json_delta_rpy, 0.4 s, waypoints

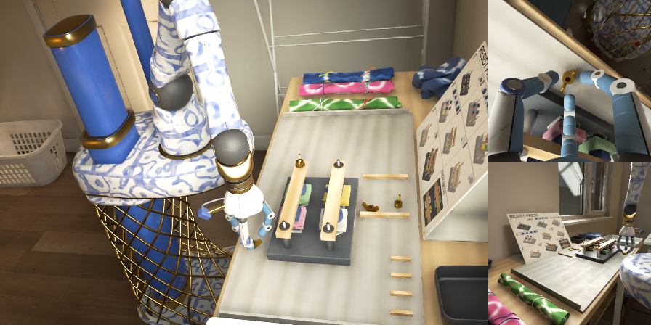R 294 -274 40, -1 0 -100, -10 99 0, 34, tips 0 -25 147, 21 12 147, -22 13 146. Base. Camera 604 -1027 830, -29 76 -58, 96 23 -18

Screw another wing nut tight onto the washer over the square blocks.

{"arm": {"position": {"x": 0.0, "y": -0.2, "z": -15.8}, "rotation": {"roll": -0.1, "pitch": -0.1, "yaw": 0.0}, "thumb": {"thumb_x": 0.0, "thumb_y": 0.6, "thumb_z": 0.0}, "index": {"index_x": 0.3, "index_y": 0.0, "index_z": 0.0}, "middle": {"middle_x": 0.2, "middle_y": -0.3, "middle_z": 0.4}}, "base": {"forward": 0.1, "left": 0.0, "turn_left": 0.0}}
